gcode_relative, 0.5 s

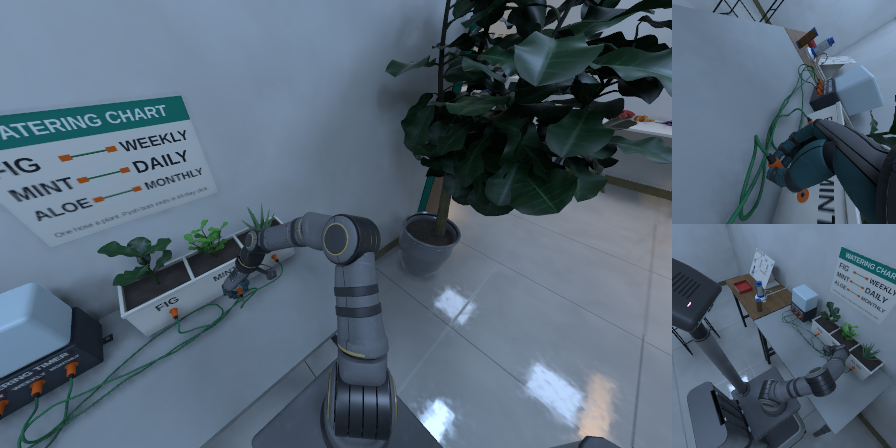R 516 65 68, 20 -6 -98, 10 99 -4, 10, tips 13 27 104, 18 50 105, 3 50 105. Base. Camera 4 103 688, 59 -50 -63, -65 -76 0

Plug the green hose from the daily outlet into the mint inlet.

G91 G1 X15.2 Y6.0 Z-9.5 A0.6 B-1.8 C2.6 S0.0
M100 (thumb) -1.4 -4.4 1.9
M100 (index) -0.3 2.0 0.8
